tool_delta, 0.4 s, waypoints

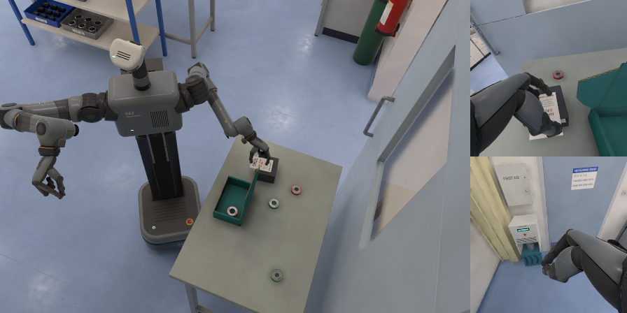R -535 1133 586, 46 77 -44, -70 1 -71, 0, tips 15 37 123, 24 48 124, 6 44 69, -13 41 61. L 204 1588 1041, -5 91 -41, -100 -6 1, 41, tips 17 -7 124, 27 -85 125, 6 -44 75, -13 -40 67. Base. Camera 1712, 4 83 56, 100 -5 0

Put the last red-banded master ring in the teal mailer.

R501499501500500500500t501503499i500503500m500500500r500500500 L534359514498514501499t501500500i500500500m500499500r500500501 B500500500
